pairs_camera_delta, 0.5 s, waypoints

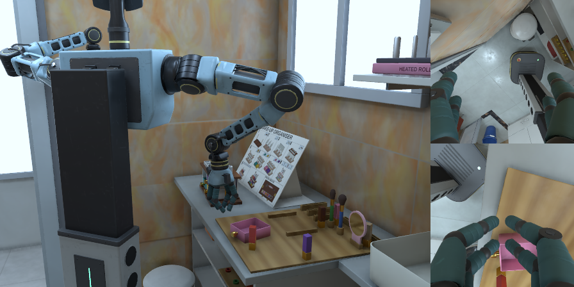R 27 214 1282, 8 98 17, 87 -16 47, 7, tips 18 -11 131, 19 12 131, -19 12 132, -19 -12 131. L -495 -221 1577, 1 98 21, 93 7 -35, 112, tips 19 66 131, 19 -66 131, -19 -66 131, -19 66 131. Base. Camera 568, -1 -98 -21

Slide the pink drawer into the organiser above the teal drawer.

R: position x=+44 y=+26 z=-82 rotation rx=-1.5 ry=-2.0 rz=+1.3 grip=+1 index index_x=+0 index_y=+0 index_z=+0 middle middle_x=+0 middle_y=+0 middle_z=+0 ring ring_x=+0 ring_y=+0 ring_z=+0 | L: position x=+0 y=+0 z=+0 rotation rx=+0.1 ry=+0.0 rz=+0.0 | base forward=+0 left=+0 turn_left=+0.0
